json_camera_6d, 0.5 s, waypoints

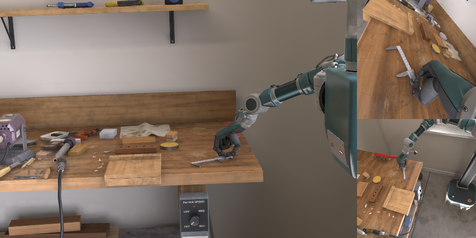R 166 135 2073, 2 98 20, -89 -8 46, 0, tips 17 40 106, 20 50 107, 7 45 63, -10 43 56, -22 42 51. Camera 578, -3 -98 -21
{"arm": {"position": [0.166, 0.135, 2.073], "rotation": [-0.464, 0.192, -0.865, -0.885, -0.075, 0.459], "gripper": 0.000, "thumb": [0.017, 0.040, 0.106], "index": [0.020, 0.050, 0.107], "middle": [0.007, 0.045, 0.063], "ring": [-0.010, 0.043, 0.056], "little": [-0.022, 0.042, 0.051]}}

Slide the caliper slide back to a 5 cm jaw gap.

{"arm": {"position": [0.178, 0.136, 2.079], "rotation": [-0.462, 0.194, -0.865, -0.886, -0.071, 0.458], "gripper": 0.000, "thumb": [0.018, 0.045, 0.103], "index": [0.020, 0.046, 0.105], "middle": [0.007, 0.045, 0.064], "ring": [-0.010, 0.043, 0.056], "little": [-0.022, 0.042, 0.051]}}
